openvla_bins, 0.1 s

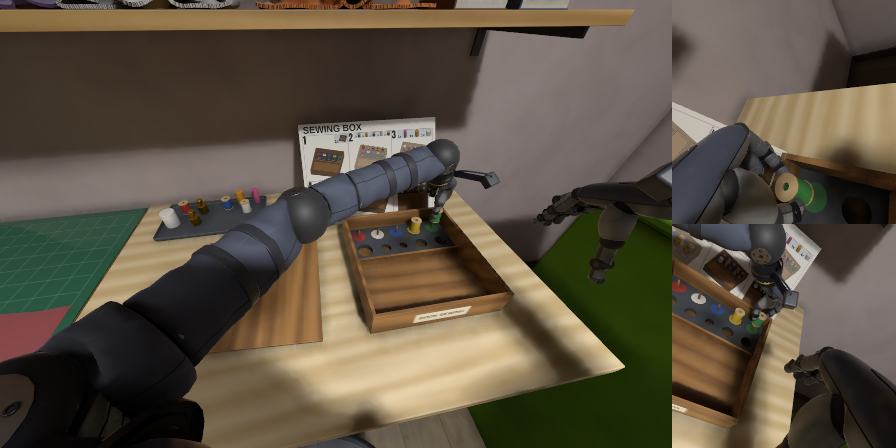R 363 31 374, 0 75 67, 0 -67 75, 96, tips 15 -12 123, 21 106 124, 4 106 125, -13 107 122, -28 104 102. L 287 -40 674, 0 75 66, -60 53 -60, 14, tips 16 -26 124, 15 -64 126, 7 -45 63, -10 -43 56, -22 -42 51. Base. Head 20 42. Camera 1310, 0 -74 -67

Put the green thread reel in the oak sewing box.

128 128 128 128 128 128 255 128 128 128 128 128 128 128 128 128 128 128 128 128 128 128 128 129 130 128 128 128 0 128 128 128 128 128 128 128 128 128 128 128 128 128 128 128 128 128 128 128 128
